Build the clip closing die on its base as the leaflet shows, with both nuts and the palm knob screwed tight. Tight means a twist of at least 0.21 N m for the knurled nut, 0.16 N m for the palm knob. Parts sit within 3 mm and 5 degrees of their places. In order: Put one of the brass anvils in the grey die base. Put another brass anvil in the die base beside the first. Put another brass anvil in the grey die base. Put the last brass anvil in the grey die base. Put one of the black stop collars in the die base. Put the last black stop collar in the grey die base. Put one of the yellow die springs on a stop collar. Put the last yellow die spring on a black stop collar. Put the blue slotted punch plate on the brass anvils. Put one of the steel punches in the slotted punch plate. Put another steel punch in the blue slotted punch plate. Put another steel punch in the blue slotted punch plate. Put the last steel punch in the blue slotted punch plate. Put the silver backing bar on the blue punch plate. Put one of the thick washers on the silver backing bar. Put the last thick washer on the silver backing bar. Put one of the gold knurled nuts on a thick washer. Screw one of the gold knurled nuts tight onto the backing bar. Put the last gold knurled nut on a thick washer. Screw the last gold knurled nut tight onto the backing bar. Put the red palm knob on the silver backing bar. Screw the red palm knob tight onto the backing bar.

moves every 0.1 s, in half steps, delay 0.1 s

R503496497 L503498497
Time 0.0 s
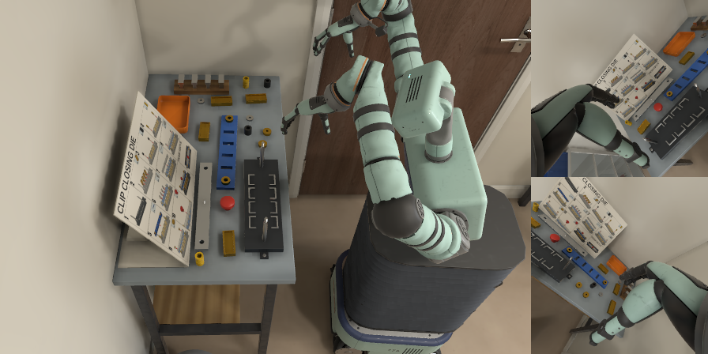C552 R557705521500600500400500504081t513490603i518589604m503590605e611702575 L534701442500600500600500496080t513510603i518411604m503410605e573682372

R503498497 L501498497
hold
R502498499e503494501 Le497496499
Re507488502 L504498499
Re510486503 L504498499e496490495
R503498497e510486503 Le494492496
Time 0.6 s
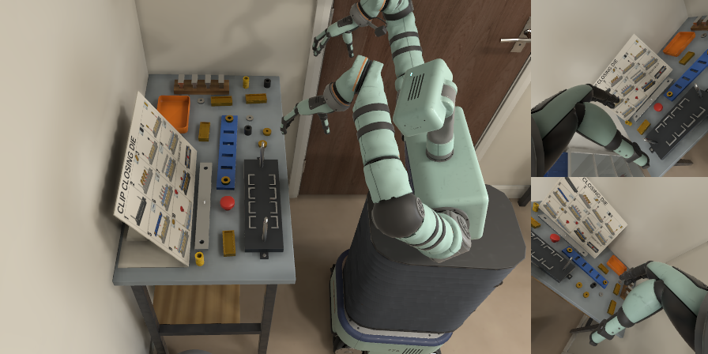C552 R557705521500600500400500504081t513490603i518589604m503590605e612700575 L534701442500600500600500496080t513510603i518411604m503410605e573680372

Re512482504 L501500497e496488495
Re514480504 Le498486494
Re517476505 Le498482494
Re517474505 Le498480494
R502498499e519470506 Le498478494
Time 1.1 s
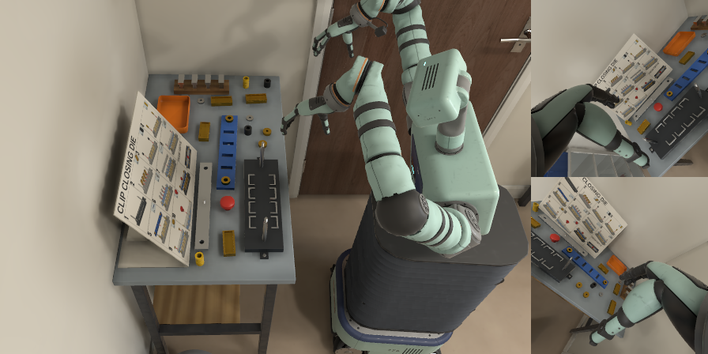C552 R557705521500600500400500504081t513490603i518589604m503590605e617694577 L534701442500600500600500496080t513510603i518411604m503410605e574675370

Re520468504 Le498480494
Re520464504 Le499478496
Re518462504 Le499476496
Re518460504 Le501474496
R503498497e518460502 Le501476496
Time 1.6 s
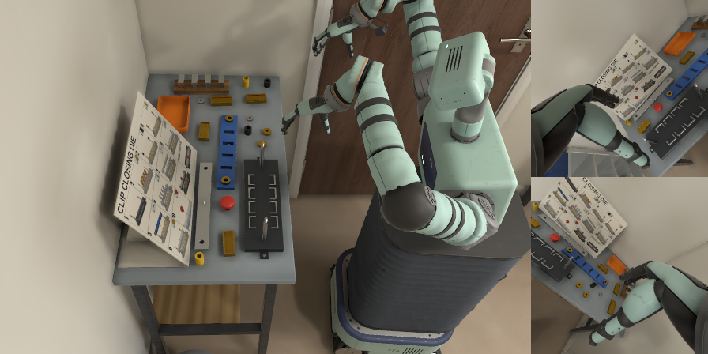C552 R557706521500600500400500504081t513490603i518589604m503590605e623685578 L534701442500600500600500496080t513510603i518411604m503410605e574668369

Re515462501 Le499478496
Re513462502 Le499478498
Re511462500 Le499478498
Re509462501 Le499478498
Re509460501 Le499478498
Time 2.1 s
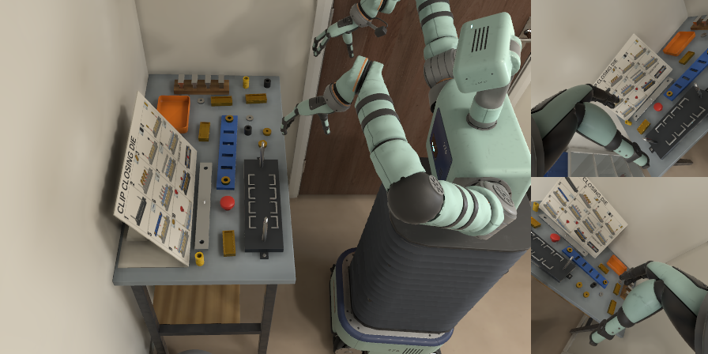C552 R557706521500600500400500504081t513490603i518589604m503590605e626674578 L534701442500600500600500496080t513510603i518411604m503410605e574661368

Re508460499 Le499478498
Re506462500 Le497480499
Re504462499 Le497480499
Re502460499 Le498480501
R504496499e502460499 Le498480501
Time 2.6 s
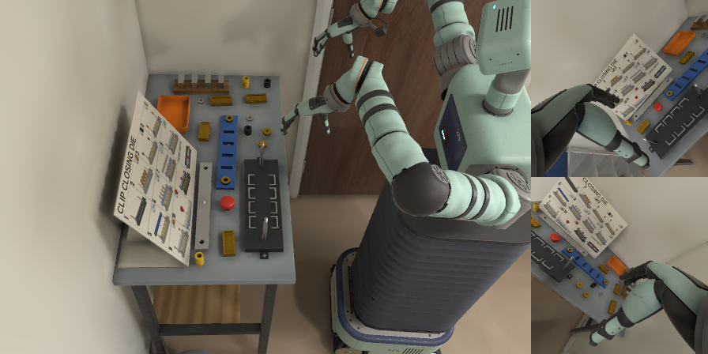C552 R557706521500600500400500504081t513490603i518589604m503590605e628663578 L534701442500600500600500496080t513510603i518411604m503410605e574655368

Re500460500 L503496497e498480501
Re497460499 Le498480501
Re495460498 Le496480501
Re493458498 Le496480501
R503496497e492460496 Le496480501
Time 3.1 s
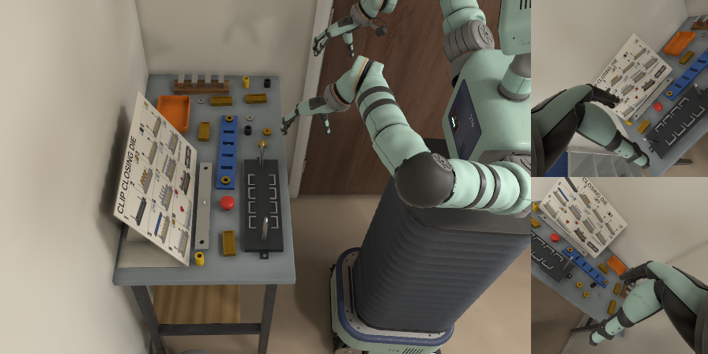C552 R557705521500600500400500504081t513490603i518589604m503590605e628652578 L534701442500600500600500496080t513510603i518411604m503410605e574648368

Re493468498 Le496484501
Re493474498 L504496499e496488501
Re495478498 Le498490501
Re495482498 Le498492501
Re496486499 L501496497e498494501
